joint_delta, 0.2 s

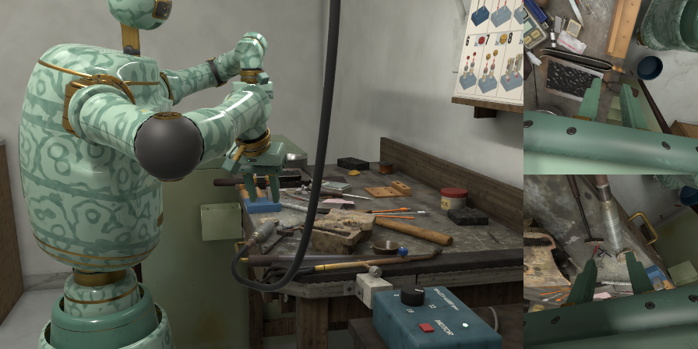R joints 92 58 -79 136 -121 85 160, 414 -142 97, 14 38 -92, -95 31 -2, 40. L joints 119 65 -82 132 -116 127 -57, 380 262 196, -1 1 -100, -99 -16 1, 26. Torso joints 217. Base. Camera 431 -1193 376, -2 98 -22, 100 1 -2

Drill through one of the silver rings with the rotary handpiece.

R457492484507458466528500 L500500500500500500500501 B500500500
